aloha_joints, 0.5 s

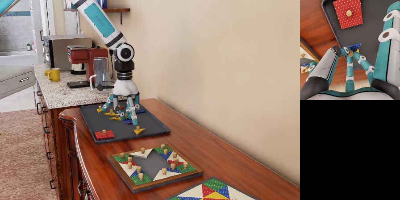R joints -28 39 105 0 36 -25, 523 249 86, 0 0 -100, 61 79 0, 11, tips 0 -11 147, 108 -35 134, 9 13 147, -8 11 147, -104 -34 137. Torso joints 883. Camera 875 -911 499, -21 94 -28, 98 21 -1
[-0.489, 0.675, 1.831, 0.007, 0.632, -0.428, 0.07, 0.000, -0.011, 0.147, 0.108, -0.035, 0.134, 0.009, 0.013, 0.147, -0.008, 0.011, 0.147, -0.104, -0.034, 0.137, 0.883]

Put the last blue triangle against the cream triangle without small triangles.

[-0.214, 0.695, 1.793, -0.004, 0.653, -0.716, 0.00, 0.000, -0.008, 0.145, 0.108, -0.035, 0.134, 0.007, 0.010, 0.145, -0.006, 0.008, 0.146, -0.104, -0.033, 0.137, 0.883]
